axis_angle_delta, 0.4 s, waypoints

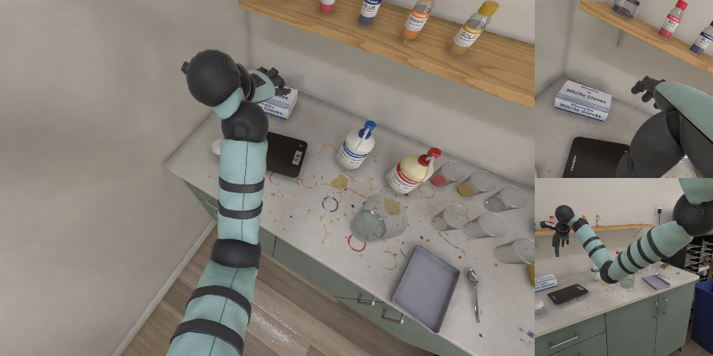R 582 283 313, 10 20 -97, 99 -11 8, 96, tips 15 -37 107, 29 132 105, 5 133 106, -19 133 102, -45 123 84. Base. Camera 254 32 724, 39 23 -89, 52 -86 0

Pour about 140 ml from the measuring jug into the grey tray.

position: -2.3 -6.5 -3.4; rotation: 0.82 -0.41 -0.41 17.1; thumb: 0.0 0.0 0.0; index: -0.1 0.0 0.0; middle: 0.0 -0.1 0.0; ring: 0.0 0.0 0.0; little: -0.1 0.2 -0.3
base: 0.0 0.0 0.0
